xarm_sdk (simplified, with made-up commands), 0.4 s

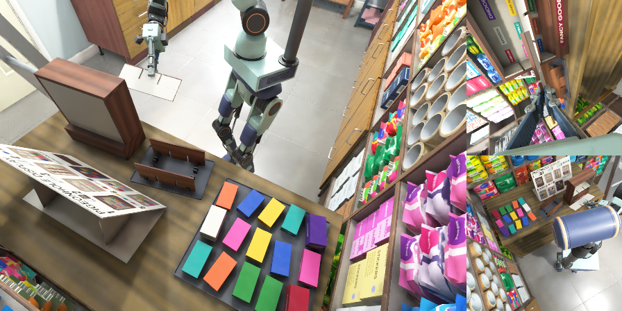R 457 -41 1066, 45 81 -37, -29 -26 -92, 5. Base. Camera 640 775 1656, -35 -46 -82, -85 52 7
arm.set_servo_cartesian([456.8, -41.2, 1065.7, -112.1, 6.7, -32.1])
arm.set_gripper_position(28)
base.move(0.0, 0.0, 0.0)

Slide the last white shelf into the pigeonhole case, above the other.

arm.set_servo_cartesian([530.8, -106.7, 1066.3, -95.4, 1.7, -31.9])
arm.set_gripper_position(0)
